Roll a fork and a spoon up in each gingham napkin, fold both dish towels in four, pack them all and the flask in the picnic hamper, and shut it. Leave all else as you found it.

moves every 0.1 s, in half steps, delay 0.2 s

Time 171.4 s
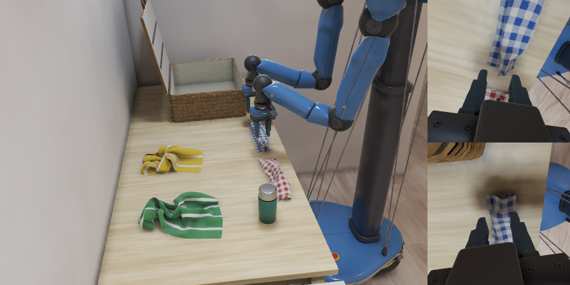C531 R531712668500600500598500521036e607678668 L535712610500600500598500521036e602675571

R499498499
hold
hold
hold
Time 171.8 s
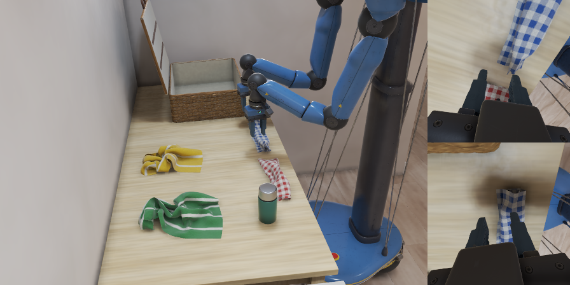C531 R527711666500600500597500526036e603677668 L532711608501600500597499526036e599675572

L500500500
hold
R500498500
hold
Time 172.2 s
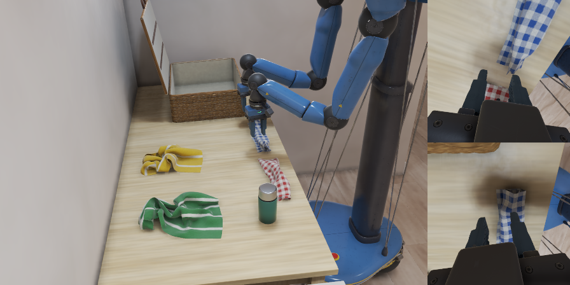C531 R527711667500600500597500526036e603677668 L532711608501600500597499525036e599675572

hold
hold
B502500500
B507499501
B514499503
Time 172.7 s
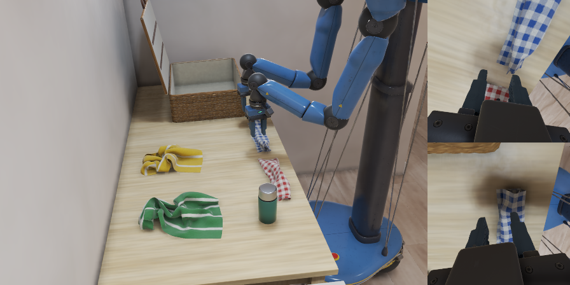C531 R527710667500600500597500526036e603677668 L532710608501600500597499525036e599675572

B521499505
B527499506
B531499507
B534499507
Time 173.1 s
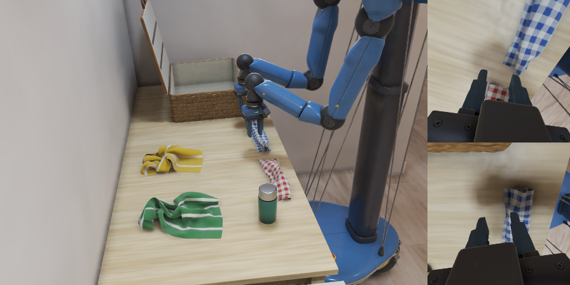C531 R521710666499600500596501526036e597677668 L527710607500600500596500526036e594675571

B534498507
R500500500 B532498507
B528499507
B524499505
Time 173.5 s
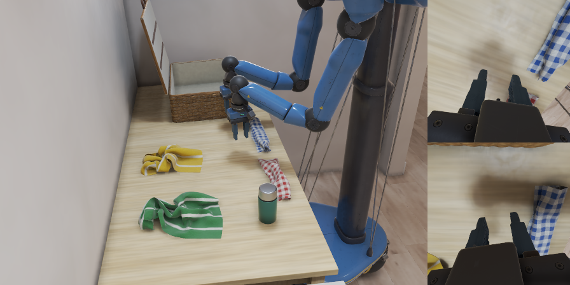C531 R505711662500600500596500528036e581677666 L512711604501600500596499528036e580675570

B517499503
B510500502
hold
hold
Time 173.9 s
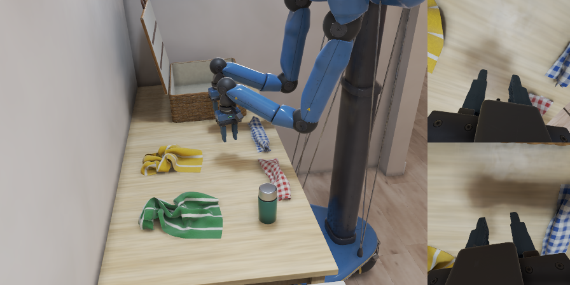C531 R493711660500600500595500530036e569677665 L501711602501600500595499530036e570675569

hold
hold
hold
hold
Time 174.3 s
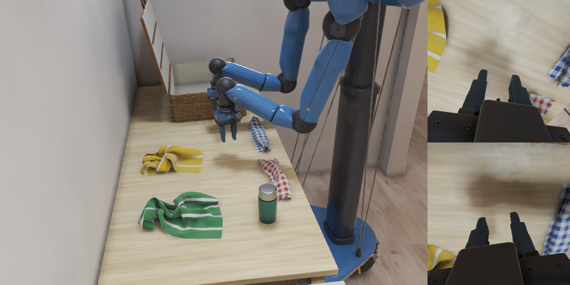C531 R493710659500600500595500530036e569677664 L501710601500600500595500530036e570675568

hold
hold
hold
R490498495500492500497 L495500494500504500503
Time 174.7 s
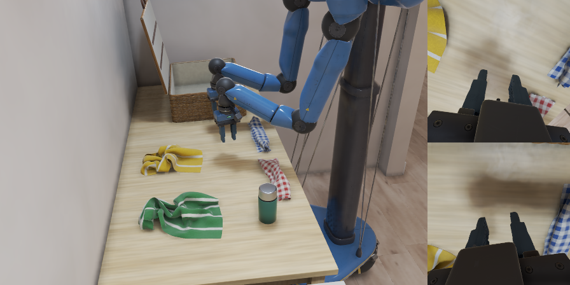C531 R493711659500600500595500530036e569677664 L501711601501600500595499530036e570675568

R478500491500482500500 L486500488500510500500
R465500486500472500500 L479500484500516500500
R458500481500466500500 L475500482500520500500
R457500480500464500500 L474500481500520500500
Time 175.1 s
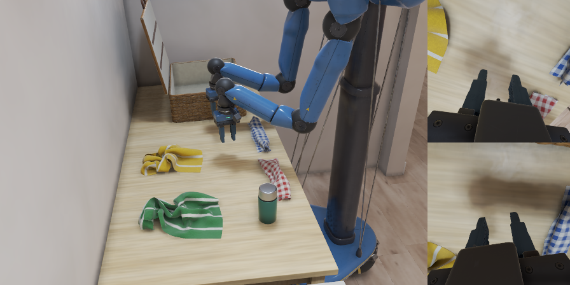C531 R491711658500600500593500536036e566677664 L500711600501600500596499527036e569674568

R458498478500464500500 L475500479500520500500
R458498478500462500500 L477500481499522501500
R460498477500462500500 L475500482499522501500
R460498477499464501500 L475500482500520500500
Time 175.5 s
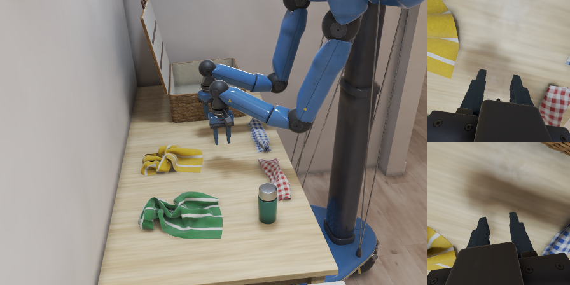C531 R481711654500600500580500560033e557676663 L494711596501600500599499512039e565673568

R460500477499464501500 L477500481501520501500
R463500477500464500500 L477500483501520501500
R464498476500464500500 L477500483500520500500
R466498475500464500500 L478502485499520501500
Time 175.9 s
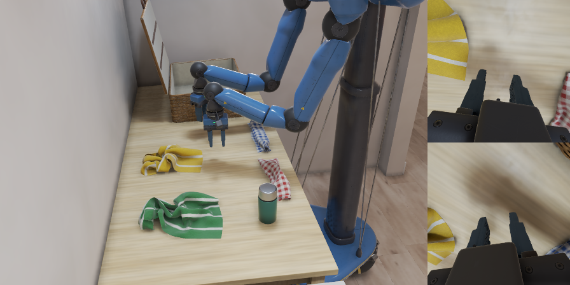C531 R472711649500600500560500580033e549673661 L489711592500600500600500495039e562672568

R467500476500464500500 L478502485499520501500
R467500476500462500500 L478502485500522500500
R467498476499462501500 L478502488500522500500
R468498475499464501500 L479504489500520500500
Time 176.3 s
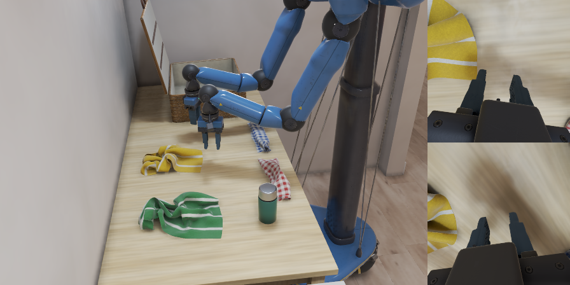C531 R464711644500600500535500594033e541670658 L483711588500600500598500480039e558671567

R468500475500464500500 L479504486500520500500
R469500472500464500500 L479506486500522500500
R470498470500464500500 L479508489500522500500
R472500469500464500500 L479508489500520503500
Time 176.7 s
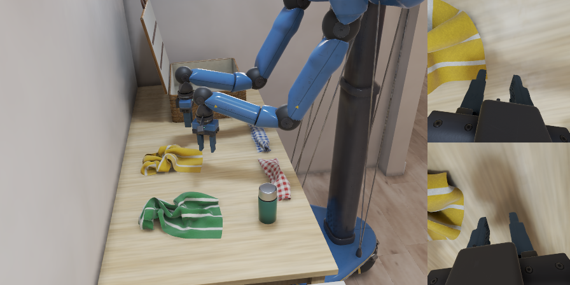C531 R457711638500600500507500600033e534666655 L478712585500600500593500464039e554670567

R473500471499464501500 L481510488500520503500
R473500471499464501500 L482512489500522500500
R474500469500464500500 L482512489500522500500
R474500469501462501500 L481514491500522500500
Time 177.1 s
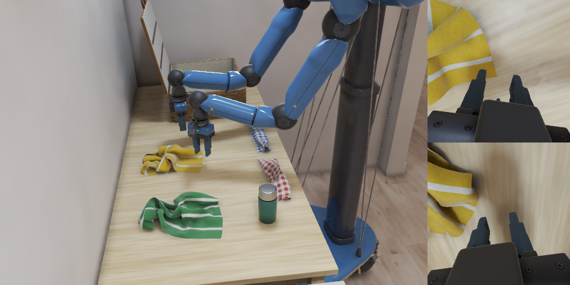C531 R450711632500600500479500598033e527662652 L474715583500600500586500449039e551668567

R476500468501464501500 L482514492500520500500
R479500468500468500500 L483512491500518500500
R481500474499470501500 L485512492500518500500
R487500480499476501500 L490510495500514500500
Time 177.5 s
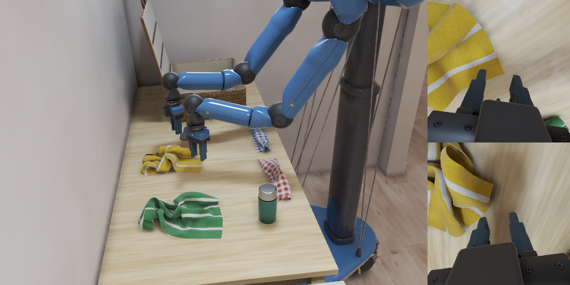C531 R445711625500600501452499588033e521656648 L470718581500600500576500435039e548666566

R491500484500482500500 L493506498500510503500
R495498491 L496502498
R500500497500498500500 L500500500500502500500
L500500500
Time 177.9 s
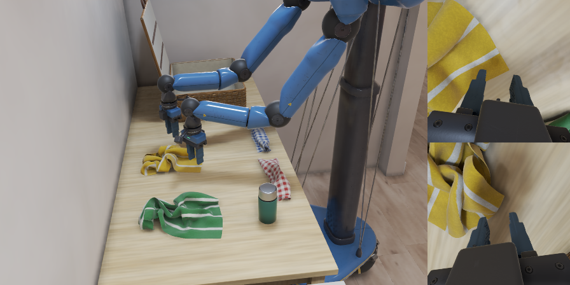C531 R441711620500600500436500577033e517652645 L467720579500600500569500427039e546665566

hold
hold
R497506497 L499504501
R495516494 L499512501
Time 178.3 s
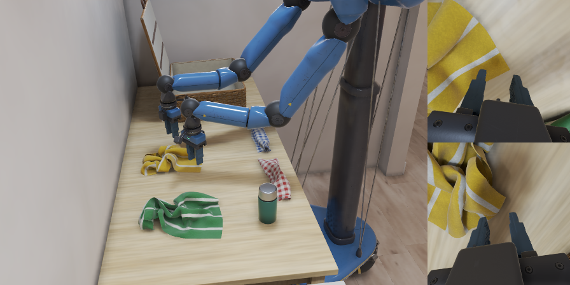C531 R441712619500600500436500577033e517652645 L467720579500600500568500427039e546665566

R492524491 L499518501
R492530488 L500522503
R496534493 L497520503500498500500
R497534497 L499520501
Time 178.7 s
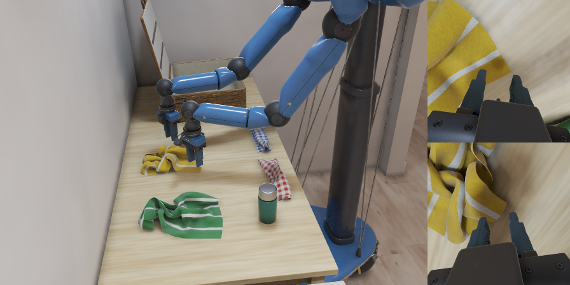C531 R440717617500600500436500577033e515649643 L466724580500600500568500427039e545665566

R500536500 L500518500
R500536500 L501518501
R500532500499500501500 L501516501
R500528500 L500512500
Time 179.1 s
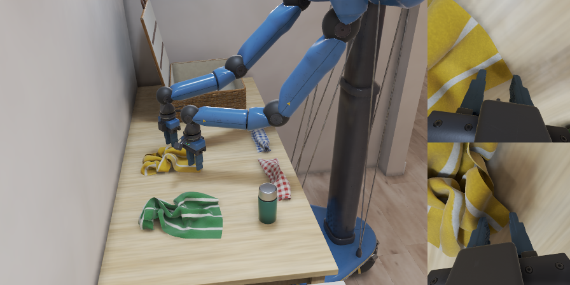C531 R439724617500600500436500577033e513648643 L466728580500600500569500427039e545665566

R500524500 L500508500
R500516500 L500506500
R500508500
hold
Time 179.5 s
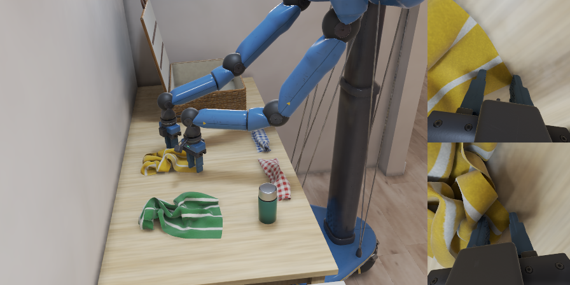C531 R439730617500600500436500577033e511645642 L466731580500600500569500427039e545664566

hold
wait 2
R501502499
hold
hold
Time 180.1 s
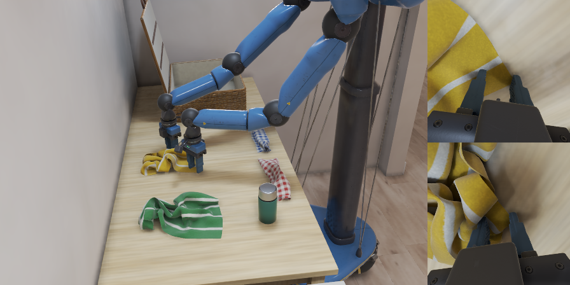C531 R439731617500600500436500577033e510644642 L466731580500600500569500427039e545664566

hold
R500502500 L500502500
R500504500 L500506500
R500504500 L500506500
L500508500500500500497
